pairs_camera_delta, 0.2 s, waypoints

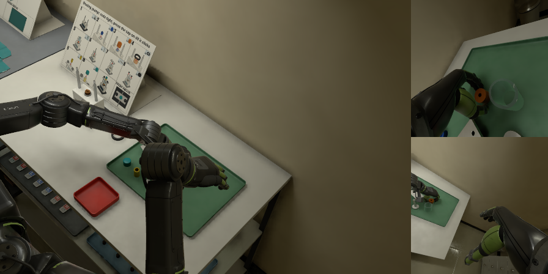R -27 120 961, -11 67 74, 75 -42 50, 96, tips 15 -12 123, 21 106 124, 4 106 125, -13 107 122, -28 104 102. L -93 131 1487, -12 67 73, -99 1 -17, 42, tips 15 -17 125, 24 -74 125, 6 -74 125, -10 -42 57, -22 -41 52. Base. Camera 2017, 11 -67 -74

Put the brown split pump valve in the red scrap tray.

R: position x=+0 y=+0 z=+0 rotation rx=+0.0 ry=+0.1 rz=-0.1 | L: position x=-5 y=-40 z=-31 rotation rx=+0.0 ry=-0.2 rz=+0.0 grip=+3 thumb thumb_x=+0 thumb_y=+2 thumb_z=+0 index index_x=+0 index_y=-2 index_z=+0 middle middle_x=+0 middle_y=-2 middle_z=+0 ring ring_x=+0 ring_y=+1 ring_z=+7 little little_x=+1 little_y=+1 little_z=+4 | base forward=+0 left=+0 turn_left=+0.0
